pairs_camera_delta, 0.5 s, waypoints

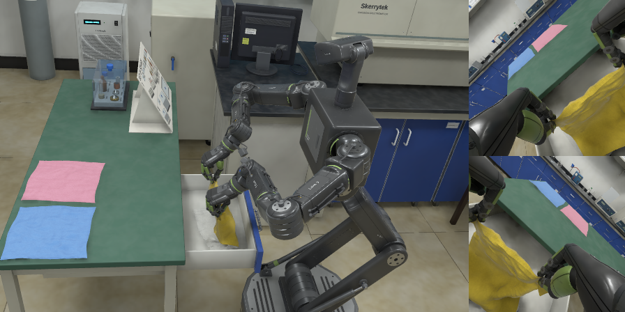R -87 89 1827, -8 84 54, -96 8 -27, 0, tips 15 35 124, 25 45 124, 6 45 124, -10 43 56, -22 42 51. L -64 197 1668, -10 83 55, 99 8 7, 0, tips 18 -34 123, 25 -46 124, 5 -40 122, -10 -43 56, -22 -42 51. Base. Camera 1918, 9 -83 -55

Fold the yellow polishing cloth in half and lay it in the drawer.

R: position x=-23 y=+19 z=+11 rotation rx=+0.0 ry=+0.0 rz=+0.0 thumb thumb_x=+3 thumb_y=+29 thumb_z=-13 index index_x=-6 index_y=-10 index_z=-5 middle middle_x=-2 middle_y=-12 middle_z=-7 ring ring_x=+0 ring_y=+0 ring_z=+0 little little_x=+0 little_y=+0 little_z=+0 | L: position x=-23 y=+19 z=+10 rotation rx=+0.1 ry=-0.1 rz=+0.0 thumb thumb_x=+0 thumb_y=-24 thumb_z=-10 index index_x=-6 index_y=+12 index_z=-6 middle middle_x=-1 middle_y=+6 middle_z=-4 ring ring_x=+0 ring_y=+0 ring_z=+0 little little_x=+1 little_y=+1 little_z=+1 | base forward=+0 left=+0 turn_left=+0.0
